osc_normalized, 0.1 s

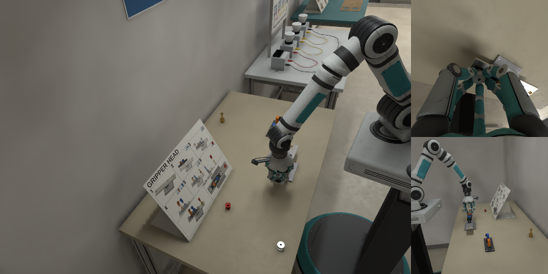R 387 271 93, 2 -19 -98, -27 -95 18, 24, tips 0 -21 146, 20 -5 146, 11 16 147, -11 16 147, -20 -7 147. Base. Camera 113 1067 1004, 49 -59 -64, -82 -57 -9

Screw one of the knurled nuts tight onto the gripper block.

[0.000, -0.003, 0.002, -0.006, 0.059, 0.295, 0.69, 0.000, 0.000, 0.000, 0.000, 0.000, 0.000, 0.000, 0.000, 0.000, 0.000, 0.000, 0.000, 0.000, 0.000, 0.000, 0.000, 0.000, 0.000]
